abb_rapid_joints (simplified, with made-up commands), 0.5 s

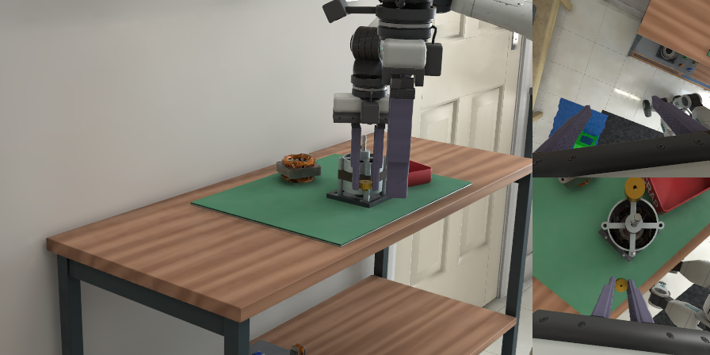R joints 107 24 -112 98 -76 73 -27, 452 -88 870, 0 0 -100, -100 -9 0, 25. L joints -17 120 23 94 119 -92 15, 408 447 1045, 0 0 -100, 0 -100 0, 128. Torso joints 309. Base. Camera 432 1514 1343, 12 -95 -28, -99 -13 2
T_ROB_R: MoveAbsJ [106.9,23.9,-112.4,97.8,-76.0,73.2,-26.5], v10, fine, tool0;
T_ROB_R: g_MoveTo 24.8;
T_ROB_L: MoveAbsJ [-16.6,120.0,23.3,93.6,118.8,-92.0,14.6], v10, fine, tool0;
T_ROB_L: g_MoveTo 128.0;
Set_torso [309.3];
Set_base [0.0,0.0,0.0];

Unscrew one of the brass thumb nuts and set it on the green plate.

T_ROB_R: MoveAbsJ [103.0,22.0,-116.2,96.9,-79.6,67.9,-1.5], v100, fine, tool0;
T_ROB_R: g_MoveTo 0.0;
